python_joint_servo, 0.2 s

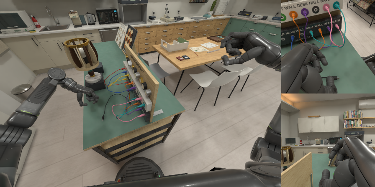R joints 18 50 36 118 101 -69 21, 388 -332 451, 39 79 -48, 79 -1 62, 15, tips 17 26 107, 17 68 108, 6 44 74, -10 40 66, -22 39 60. L joints 52 44 -39 74 105 -101 -39, 427 255 147, -49 -13 -86, -27 96 1, 15, tips 17 -26 106, 17 -68 108, 6 -43 74, -10 -40 66, -21 -39 59. Torso joints 372. Base. Head -6 47. Camera 72 -8 604, 68 -7 -73, -10 -100 0
right.servo_j([0.317, 0.878, 0.636, 2.054, 1.754, -1.201, 0.374])
right.gripper.move(0.015)
right.move_thumb(0.017, 0.026, 0.107)
right.move_index(0.017, 0.068, 0.108)
right.move_middle(0.006, 0.044, 0.074)
right.move_ring(-0.010, 0.040, 0.066)
right.move_little(-0.022, 0.039, 0.060)
left.servo_j([0.916, 0.773, -0.689, 1.293, 1.836, -1.766, -0.685])
left.gripper.move(0.015)
left.move_thumb(0.017, -0.026, 0.106)
left.move_index(0.017, -0.068, 0.108)
left.move_middle(0.006, -0.043, 0.074)
left.move_ring(-0.010, -0.040, 0.066)
left.move_little(-0.021, -0.039, 0.059)
torso.move(0.372)
base.move(0.000, 0.000, 0.000)
head.move(-0.098, 0.820)

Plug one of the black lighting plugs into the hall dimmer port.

right.move_index(0.017, 0.069, 0.107)
right.move_middle(0.006, 0.044, 0.073)
right.move_little(-0.021, 0.039, 0.060)
left.servo_j([0.900, 0.674, -0.758, 1.138, 1.755, -1.807, -0.935])
left.gripper.move(0.016)
left.move_thumb(0.017, -0.025, 0.106)
left.move_index(0.017, -0.069, 0.108)
left.move_ring(-0.010, -0.040, 0.065)
